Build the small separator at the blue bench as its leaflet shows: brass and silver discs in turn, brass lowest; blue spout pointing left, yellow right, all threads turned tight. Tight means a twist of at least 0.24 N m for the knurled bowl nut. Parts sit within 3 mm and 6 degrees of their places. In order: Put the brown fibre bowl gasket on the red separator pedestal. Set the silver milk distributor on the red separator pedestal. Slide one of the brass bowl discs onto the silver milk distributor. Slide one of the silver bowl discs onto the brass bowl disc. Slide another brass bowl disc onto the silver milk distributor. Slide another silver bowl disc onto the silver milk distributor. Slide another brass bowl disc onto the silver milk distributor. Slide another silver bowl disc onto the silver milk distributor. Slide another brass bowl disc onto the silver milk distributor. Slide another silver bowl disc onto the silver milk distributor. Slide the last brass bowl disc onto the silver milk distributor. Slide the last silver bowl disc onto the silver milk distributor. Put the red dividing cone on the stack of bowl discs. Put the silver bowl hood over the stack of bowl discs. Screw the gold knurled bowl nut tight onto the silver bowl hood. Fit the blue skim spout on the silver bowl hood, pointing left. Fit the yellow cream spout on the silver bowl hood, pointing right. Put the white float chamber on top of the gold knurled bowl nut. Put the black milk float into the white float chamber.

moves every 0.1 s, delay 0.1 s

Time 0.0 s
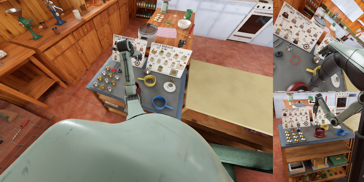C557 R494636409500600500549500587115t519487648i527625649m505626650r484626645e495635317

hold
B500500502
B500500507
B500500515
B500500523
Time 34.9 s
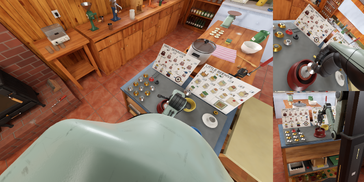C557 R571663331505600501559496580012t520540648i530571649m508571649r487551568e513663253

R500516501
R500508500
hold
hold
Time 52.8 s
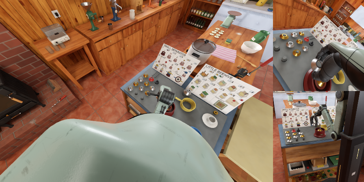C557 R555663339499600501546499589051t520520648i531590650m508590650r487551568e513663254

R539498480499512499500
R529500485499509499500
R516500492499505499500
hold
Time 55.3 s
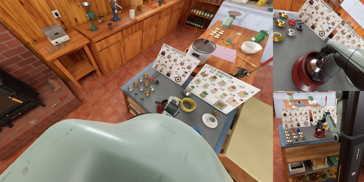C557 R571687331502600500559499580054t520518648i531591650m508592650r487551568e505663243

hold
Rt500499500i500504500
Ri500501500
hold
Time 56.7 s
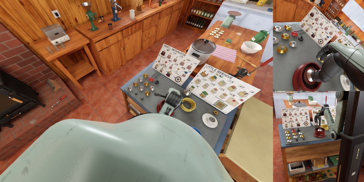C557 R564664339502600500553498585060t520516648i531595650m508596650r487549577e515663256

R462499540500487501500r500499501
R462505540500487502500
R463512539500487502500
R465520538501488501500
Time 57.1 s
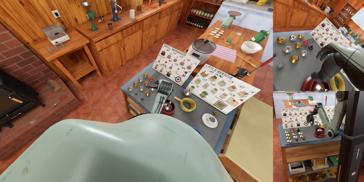C557 R545663358501600500534500594060t520516648i531595650m508595650r487548579e516661268

R469529533501489501500
R474538527501491501500
R481546520501494501500
R487549513501496501500
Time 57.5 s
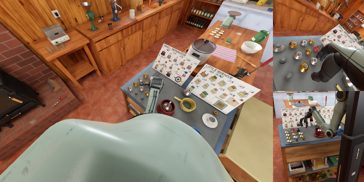C557 R533676371501600499520501598060t520516648i531595650m508595650r487548579e514661268

R493542506
R498532502
R499519500
R500506500501499500500
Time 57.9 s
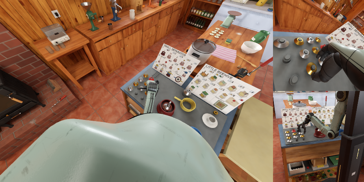C557 R530693374500600499517501598060t520516648i531595650m508595650r487548579e512662264

hold
R500500500
R500502500t500499500i500502500m500502500
R501511500
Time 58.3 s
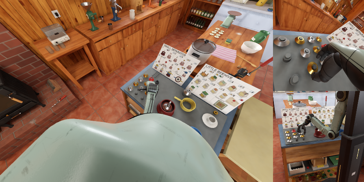C557 R530693374500600500516500599060t520516648i531595650m508595650r487548579e512662263

R502520500
R501523500
R500521500
R500512500
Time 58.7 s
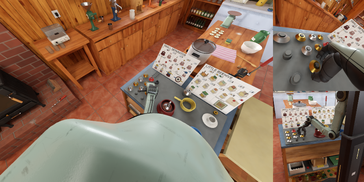C557 R531702374500600500516500599062t519516648i531597650m508597650r487548579e512663262

hold
R500500500
hold
Rt500502500i500498500m500498500
Rt500506500i500495500m500495500
Rm500495500
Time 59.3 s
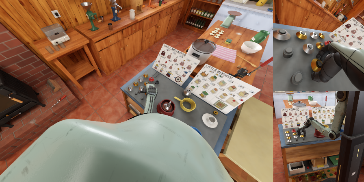C557 R531704374500600500516500599061t519516648i531596650m508596650r487548579e512663261

Ri500495500m500494500
Rt500504500i500495500m500494500
Rt500499500i500499500m500499499
Rt500504500i499499500m500499499r500500499
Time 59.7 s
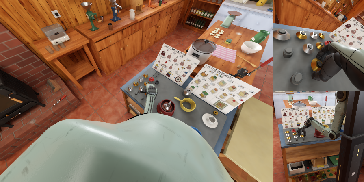C557 R531704374500600500516500599052t519519649i531591650m508591650r487548579e512663261

Rt500509499i499498499m500498498r500500497
R500498500t501510499i499497499m500497499r500500496
R500487500t501510499i500495499m500495499
R501475499500501500500t501509499r500500497
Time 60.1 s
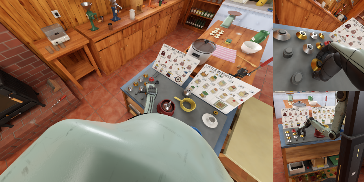C557 R531703374500600500516500599051t519521649i531591650m508592649r487548576e512663261

R503463496r500500497
R506454493500502500500r500500497
R512452487500504500500r500501497
R518455481499506500500r500501497
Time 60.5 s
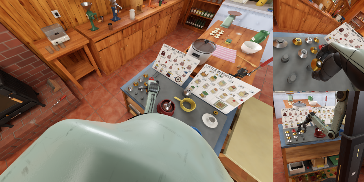C557 R534683371500600501520499598051t520521649i531591650m508591650r487548572e513662264

R523461475499508501500
R528467470499510501500r500501497
R532474465499511500500
R533480463499511500500
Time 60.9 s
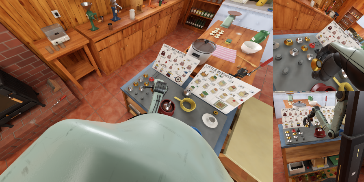C557 R546668358500600501534499594051t520521649i531591650m508591650r487550569e515662263

R535486462499512500500t500509499r500502499
R536490461498512500500
R535494461498512499500
R533496463499512499500
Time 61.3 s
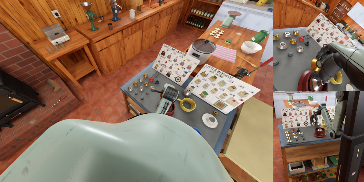C557 R561663341500600501550499587051t519521649i531591650m508591650r487552568e516663258

R528499469499510500500
R521500477499507500500
R512500487499504499500
hold
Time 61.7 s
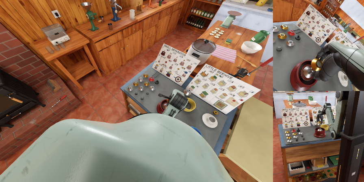C557 R570662331500600501559499580051t519521649i531591650m508591650r487552568e515663255

hold
R500501500499500500500
R500502500
R501511500498500500500
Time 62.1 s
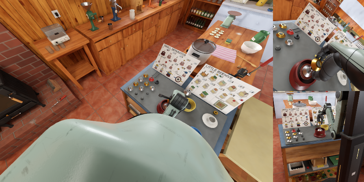C557 R570663331500600500559500580051t519521649i531591650m508591650r487552568e515663255

R501522500497500501500
R500532500
R500536500
R499533500
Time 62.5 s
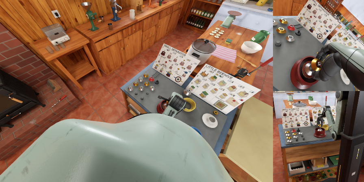C557 R571676331499600497559503580051t519521649i531591650m508591650r487552568e511664250

R500527500
R500523500
R500519500
R500510500
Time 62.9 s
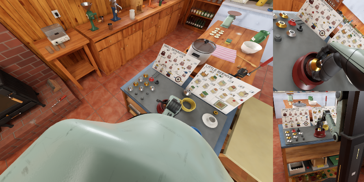C557 R571686331499600497559503580051t519521649i531591650m508591650r487552568e507664246

R500503500
hold
hold
Rt500507499i499497500m500497500
Rt500502500i500499500m500499500
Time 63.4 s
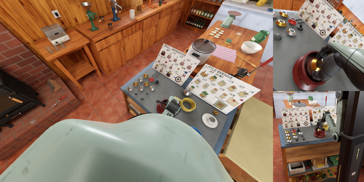C557 R571687331499600498559503580051t519521649i531591650m508591650r487552568e507664245

Rt500499500i500501500m500501500
hold
Rt500499500i500501500m500501500
Rt500499500i500501500m500501500
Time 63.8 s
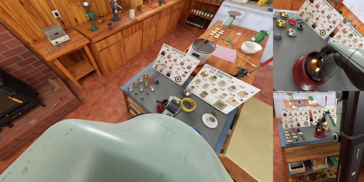C557 R571687331499600498559502580054t519519649i531592650m508592650r487552568e507664245

Rt500497500i500504500m500504500
hold
Ri500502500m500505500
hold
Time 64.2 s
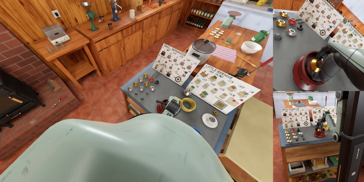C557 R571687331499600498559502580059t519517649i531595650m508595649r487552568e507664245

Rm500504500
R500500500m500504500
R500498500
R501489500
R500477501m500499500r500499502
R495465503m500498500r500498506
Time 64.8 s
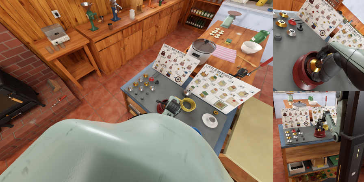C557 R571685331499600498559502580061t519516649i531595650m508598649r487552568e507664246

R490458507500498500500r500499506
R480462514500496500500r500499507
R470469521500494501500i500501500r500499506
R462478525500493501500r500498505
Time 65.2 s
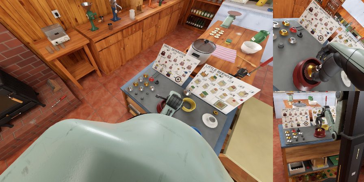C557 R564667336500600498556501583060t519516649i531595650m508596649r487550575e514663255

R459485527500492501500
R457492528500492501500
R457496529500492500500r500500501
R457498529500492501500
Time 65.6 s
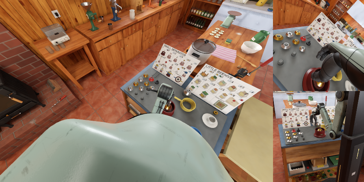C557 R546661347500600498546502589061t519516649i531596650m508596649r487548579e514662262

R457499529501492501500
R458502529501492501500
R457503528501492501500
R457504528501492501500
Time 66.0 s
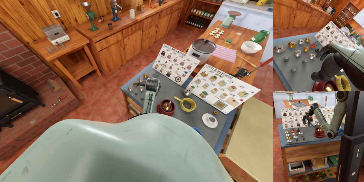C557 R527661360500600498535502593061t519516649i531596650m508596649r487548580e511661269

R458506528501492501500
R458509528501492501500
R459512528501492501500
R460516527501492500500
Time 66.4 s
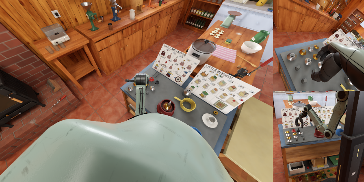C557 R508664372500600498524501597061t519516649i531596650m508596649r487548580e507660276

R461520526502493500500
R464526524502494501500
R469533521501494501500
R476539517501495501500
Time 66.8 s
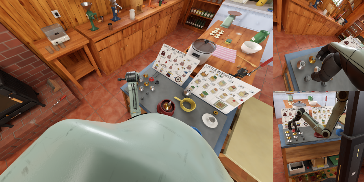C557 R493673382501600499515501599061t519516649i531596650m508596649r487548580e504659279

R483542512501497501500
R491537506501498501500
R496529502
R499516500
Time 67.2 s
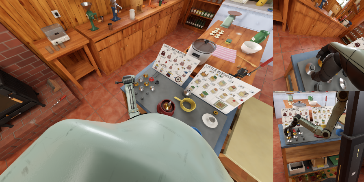C557 R485689387501600499509501600061t519516649i531596650m508596649r487548580e503659278

hold
R501500500
hold
R501502500t500499500i499501500m500501500
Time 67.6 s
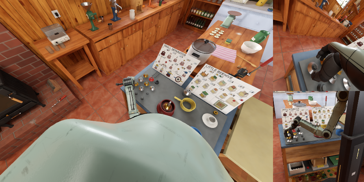C557 R484693388500600500509500600061t519516649i531596650m508596649r487548580e503659276

R502511500
R503520500
R502524500
R501521500
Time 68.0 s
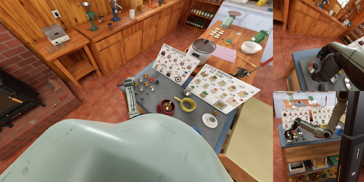C557 R485699388500600500509500600062t519516649i530597650m508597649r487548580e503660275

R500512500501500500500
R500504500
hold
hold
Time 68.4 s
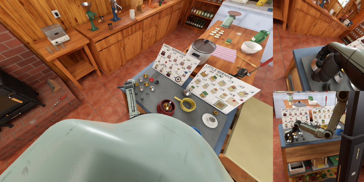C557 R485704388500600500509500600062t519516649i530597650m508597649r487548580e504660274

R500499500
hold
R500499500
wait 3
Rt500504500i500497500m500497500
Rt500505500i500495500m500496500
Rt500505500m500496500
Rt500504500i500495500m500496500
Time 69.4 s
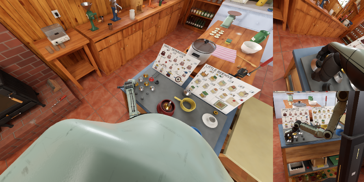C557 R485704388500600500509500600057t519518649i530595650m508595649r487548580e504660274

Rt500504500i500496500m500496500
Rt500499500i500501500m500496500
Rt500501500i501500500m500501500
Rt501506499i500498500m500499500r500500498
Rt501511499i500495500m500498500r500500496
Rt501509499m500496499
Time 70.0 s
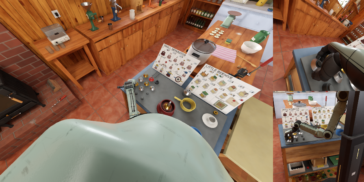C557 R485704388500600500509500600052t519520649i531592650m508592650r487548579e504660274

R500494500t500509499i499494499m500495499r500500496
R500483499r500500497
R503470498m500495499r500500497
R507461495500501500500t501509499r500500497
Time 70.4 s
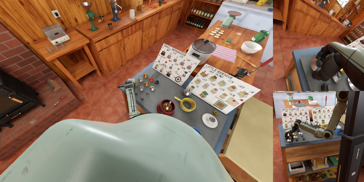C557 R485699387500600501509499600051t519521649i531591650m508591650r487549574e504660274

R514458491499503500500
R522459486499504500500r500501497
R529464481499505500500
R534470477499506500500r500501497
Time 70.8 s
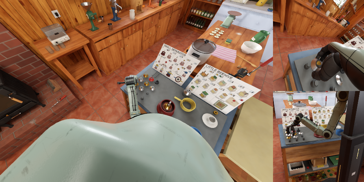C557 R493681383500600501514499599051t519521649i531591650m508591650r487549571e505660274

R537475475499507500500
R539479474499508499500r500501498
R540484473499508499500
R541487472499507500500
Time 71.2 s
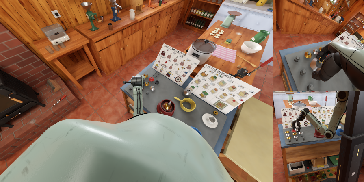C557 R507671373500600501523499597051t519521649i531591650m508591650r487550568e508661271

R542489471499507500500r500501499
R543490472499508499500
R542492472499508499500
R542494471499508499500
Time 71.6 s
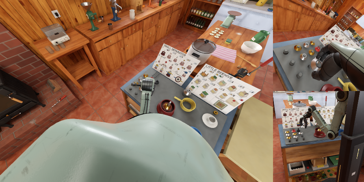C557 R525665361499600501534499594051t519521649i531591650m508591650r487551567e511662264

R543496471499509499500
R543496471499508500500
R543497471499508500500
R543498471499508499500
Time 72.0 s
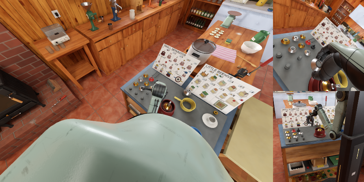C557 R546663347499600501546500589051t519521649i531591650m508591650r487551567e513663258

R542499472499508499500
R539499473499508499500
R534500477499507499500
R528500481499505499500
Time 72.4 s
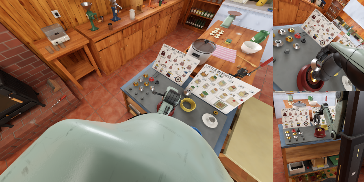C557 R564662335499600501556500583051t519521649i531591650m508591650r487551567e515663256

R518500488499504499500
R508500495
hold
hold
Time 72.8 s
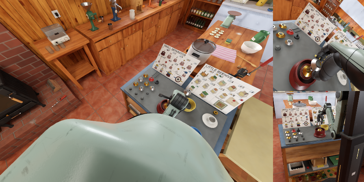C557 R571662331500600500560500580051t519521649i531591650m508591650r487551567e516663256

hold
R500511500
R500523500
R500531499
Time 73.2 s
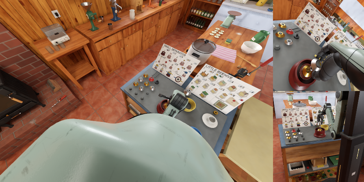C557 R571666331500600500560500580051t519521649i531591650m508591650r487551567e513663253

R500534500
R500533500
R500527500
R500522500
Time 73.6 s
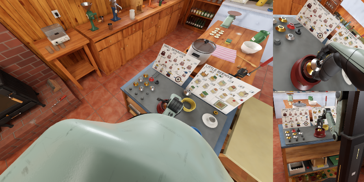C557 R571680331500600499560500580051t519521649i531591650m508591650r487551567e508664246

R500518500
R500511499
hold
hold
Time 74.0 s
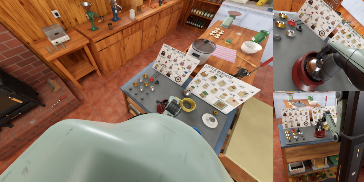C557 R571686331500600500560500580051t519521649i531591650m508591650r487551567e506664244

hold
Rt500507499i500496500m500497499
Rt500502500i500499500m500499500
Rt500499500i500501500m500501500
